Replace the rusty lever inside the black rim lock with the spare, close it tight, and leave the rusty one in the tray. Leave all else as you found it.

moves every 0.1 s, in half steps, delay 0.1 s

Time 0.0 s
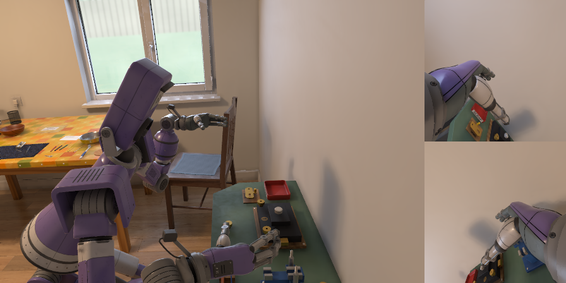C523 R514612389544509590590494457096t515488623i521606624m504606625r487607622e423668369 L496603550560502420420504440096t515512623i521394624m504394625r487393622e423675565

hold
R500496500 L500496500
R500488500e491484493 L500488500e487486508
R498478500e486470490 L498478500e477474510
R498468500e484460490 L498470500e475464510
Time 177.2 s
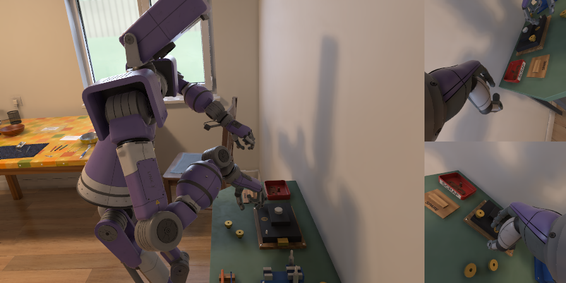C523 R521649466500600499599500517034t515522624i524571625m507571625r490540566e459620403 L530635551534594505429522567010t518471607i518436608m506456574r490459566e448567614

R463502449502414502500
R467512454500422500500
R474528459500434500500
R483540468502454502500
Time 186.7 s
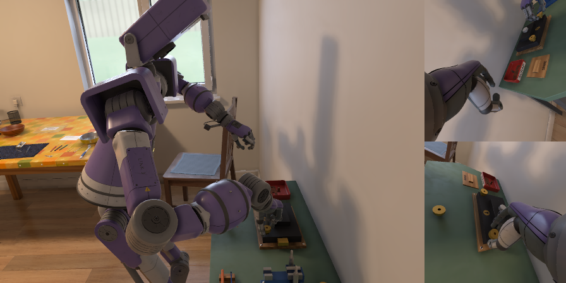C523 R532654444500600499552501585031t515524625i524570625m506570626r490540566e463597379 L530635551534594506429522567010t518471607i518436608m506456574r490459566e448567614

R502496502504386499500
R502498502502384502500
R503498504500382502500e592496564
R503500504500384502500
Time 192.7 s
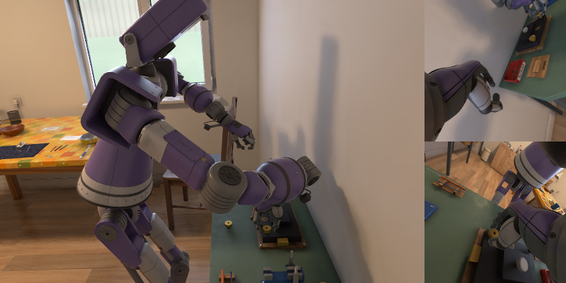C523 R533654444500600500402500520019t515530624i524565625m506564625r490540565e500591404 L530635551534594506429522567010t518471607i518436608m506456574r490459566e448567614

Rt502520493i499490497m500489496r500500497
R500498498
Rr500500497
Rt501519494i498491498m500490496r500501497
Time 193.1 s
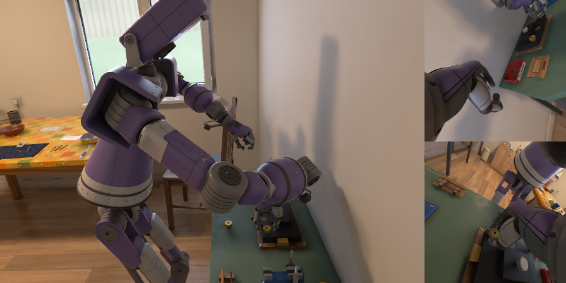C523 R533654444500600500402500521018t515531623i524564624m506563625r490540561e500591404 L530635551534594506429522567010t518471607i518436608m506456574r490459566e448567614

Rt501520493m500489496
Rt502522492i498490497m500489495r500501498
R500498498500510500500m500488495r500501498
R500500498500550500500t502520493m500489495
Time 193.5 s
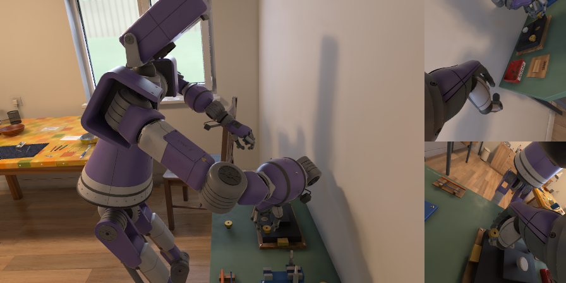C523 R533654444500600500402500521018t515531624i523564625m506564625r490541558e500591404 L530635551534594506429522567010t518471607i518436608m506456574r490459566e448567614

R500500498500592500500t502519493i499491497r500501499
R498498498500612500500t502518494m500490496
R498500498500614500500i499492497e427502427
R500500498500614500500
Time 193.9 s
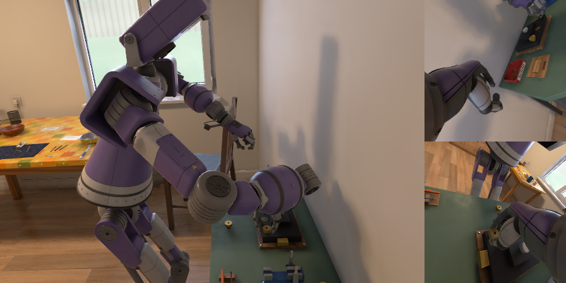C523 R533654444500600500427500569018t514531623i524563625m506564625r490543556e492594395 L530635551534594506429522567010t518471607i518436608m506456574r490459566e448567614

R500498498502614500500t503517495i498493498
R500498498502616498500
R498500498500614498500t503518494i498492498
R498500500500608500500t503517494e430496463
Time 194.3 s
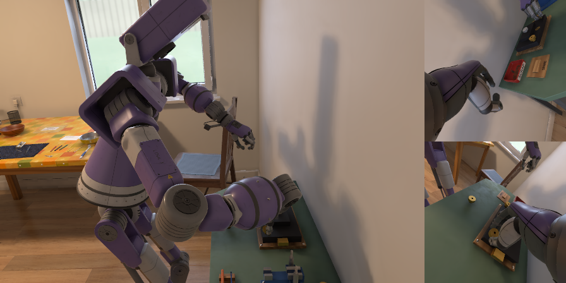C523 R533654444500600499501501600018t514531624i524564625m507564625r490543556e475592381 L530635551534594506429522567010t518471607i518436608m506456574r490459566e448567614

R498500502502606500500t502516495e426530490
R499500504502606498500e416574524
R498500502500612498500e418596552
R500500500500616498500
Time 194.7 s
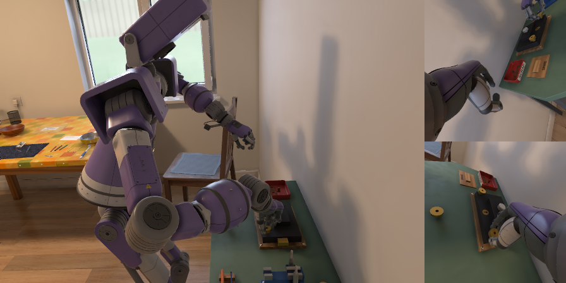C523 R532654444499600499571501571018t514531624i523564625m507564625r490543556e460598379 L530635551534594506429522567010t518471607i518436608m506456574r490459566e448567614

R500500500500618498500
R500498500500618498500t503515495i499493498m499491496
R502498500500620498500i499494498m499492497
R502500500498620498500
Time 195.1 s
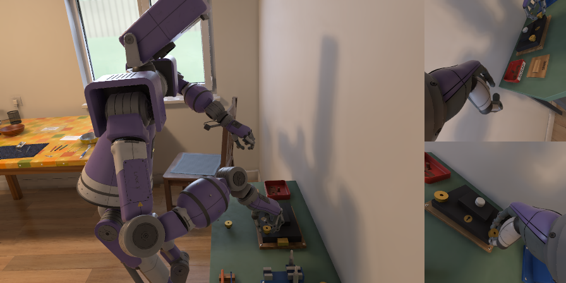C523 R532654444499600501600501495018t514531624i523564625m507563625r490543556e450618397 L530635551534594506429522567010t518471607i518436608m506456574r490459566e448567614

R502500500498616500500t502514496m500494497
R502498500498616500500t500506498i500498499m500498499e546530629
R502498500498612500500t500501500i500501500m500501500
R500498500498576500500t500499500i500502500m500502500
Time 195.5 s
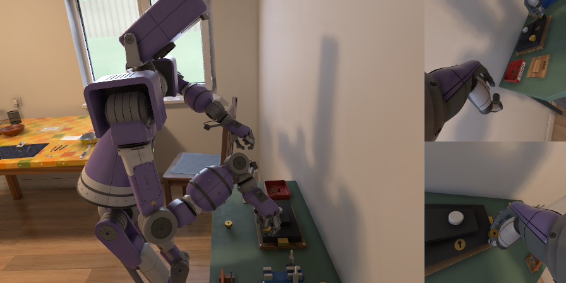C523 R533654444500600501561501421019t515529624i524563624m506563625r490543556e455629426 L530635551534594506429522567010t518471607i518436608m506456574r490459566e448567614

Ri500503501m500503500e512500541
R500500500498470500500t501499499i500503500m500503500
R500500500498418500500t501498499i500504500m500504500
R498498498500392500500t501497500i500502500e453488381
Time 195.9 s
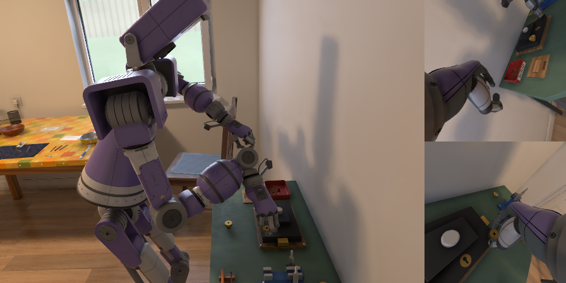C523 R533654444500600500540500409024t514527624i524566625m506566625r490543556e458630435 L530635551534594506429522567010t518471607i518436608m506456574r490459566e448567614

R498498500500382500500t500498500
R498498500500380500500
R498498502500380502500m500501500r500498505e485436361
R498498502502380502500i500501500r500497506
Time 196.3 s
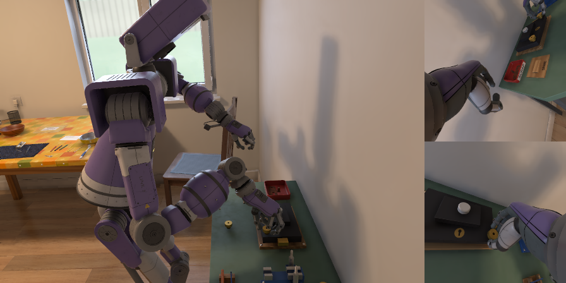C523 R533654444500600499594499465029t515525624i524568625m506569625r490543556e450625410 L530635551534594506429522567010t518471607i518436608m506456574r490459566e448567614

R498500500502382502500t500499501r500498507
R498500500502386502500r500500505
R500498500504388501500
R502498500504390499500m500500501r500500502e565416447
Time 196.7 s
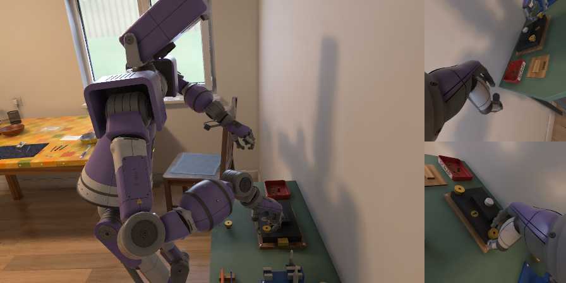C523 R532654444499600498588502547031t515524624i524569625m506569625r490540564e454608385 L530635551534594506429522567010t518471607i518436608m506456574r490459566e448567614

R503498495504394499500e573430472
R503498495502394502500
R502496500502388502500
R501498504502386502500
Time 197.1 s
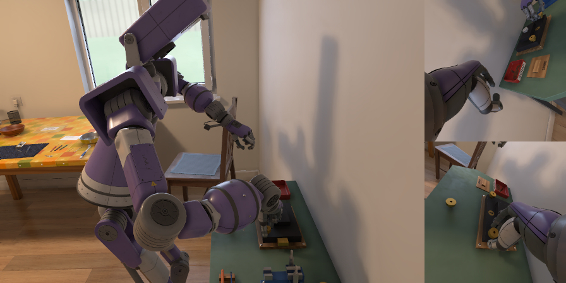C523 R533654443500600499520501598031t515523625i524569625m506570626r490540566e472595382 L530635551534594506429522567010t518471607i518436608m506456574r490459566e448567614

R502498502502384500500
R502500502502386500500
R500500502500382502500
R500500502498384502500t500506500i500496501m500494500
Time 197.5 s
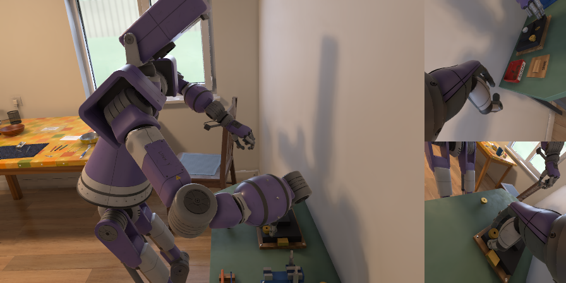C523 R533654444501600500450500586031t515523625i524569625m506570626r490540566e485596391 L530635551534594506429522567010t518471607i518436608m506456574r490459566e448567614

R500500502498386500500e571476561
R500500502498410500500t500506500i500495500m500494500e556468541
R502500498498454500500t500504499m500498499
Rt501513496i499494498m500494497r500500498
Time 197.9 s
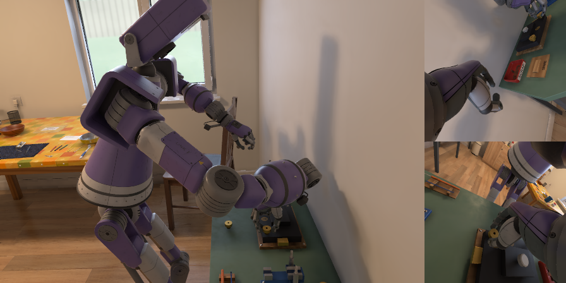C523 R533654444500600500403500526022t515528625i524566626m506565626r490540566e499592403 L530635551534594506429522567010t518471607i518436608m506456574r490459566e448567614

Rt502520493i499490497m500490495r500500497
Rt502518494i499491497
R500500498500526500500t502519494i499490497m500489496r500500497
R500500498500570500500i498491497r500500497
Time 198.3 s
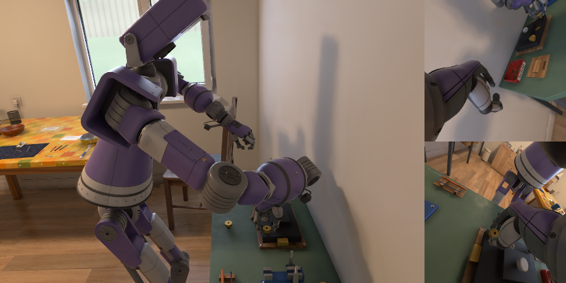C523 R533654444500600500402500520018t515531624i524564625m506564625r490540563e500591404 L530635551534594506429522567010t518471607i518436608m506456574r490459566e448567614

R500500498500604500500t502518494
R498500498500618500500t503517495i498492498r500501497
R500500498500616500500t503516495m499490496e423500426
R500500498500618500500t503515495i499493498m499491496r500501497
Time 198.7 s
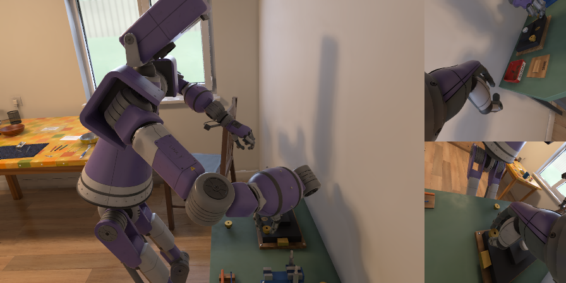C523 R533654444500600500432500574018t514531624i524564625m507564625r490540560e490594394 L530635551534594506429522567010t518471607i518436608m506456574r490459566e448567614

R500500498502618500500t502514496m499491497r500501498
R498500498502614498500t501513496i499493498m500492497r500501498
R498500498500610498500r500501499
R498500500502606500500r500501499e430508473
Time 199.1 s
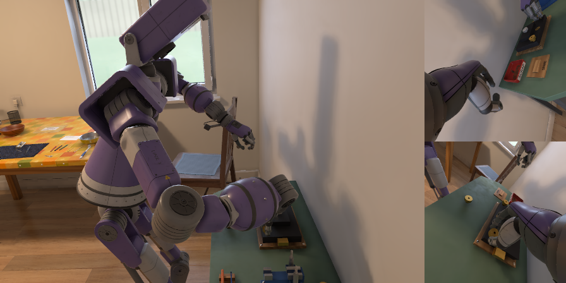C523 R533654444500600499510501600018t516531624i524564625m506564625r490542557e474592380 L530635551534594506429522567010t518471607i518436608m506456574r490459566e448567614

R498500502502606500500e422550503
R498500502502612498500e412588536
R498500500502616498500
R500500500502620498500e441600583
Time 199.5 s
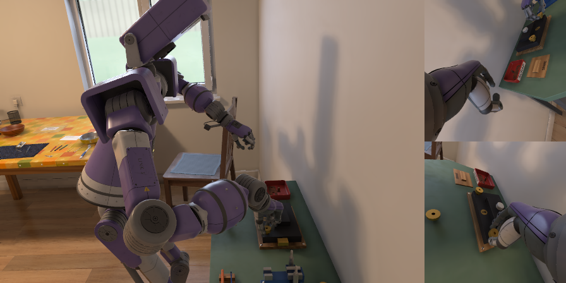C523 R532655444499600499576501565018t515530624i524564625m506564625r490543556e458601380 L530635551534594506429522567010t518471607i518436608m506456574r490459566e448567614

R500500500500618498500
R500498500500618498500
R502498500498618500500
R502500500498618500500
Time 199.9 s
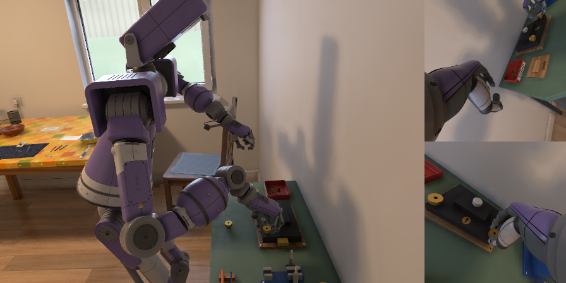C523 R532655444500600501599500486018t515530624i524564625m506563625r490543556e450620401 L530635551534594506429522567010t518471607i518436608m506456574r490459566e448567614

R502500500498618500500t500510497i499496499m500495498e536538632
R500498500498618498500t500503500i500499500m500499500
R500498500498602498500t499500500i500501500m500501500
R500498500498562500500t500499500i500502500m500502500
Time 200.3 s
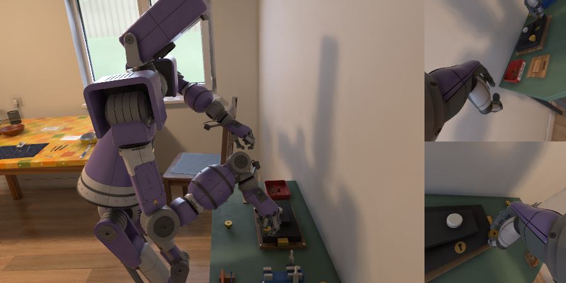C523 R533655444500600500556500417020t515529624i524563625m506563625r490543556e456629428 L530635551534594506429522567010t518471607i518436608m506456574r490459566e448567614

R500500500500508500500i500503500m500503500
R500500498500448500500t501499500i500503500m500503500
R500498498500404500500t501497500i500504500m500504500
R498498500500386500500t501497499e454482375
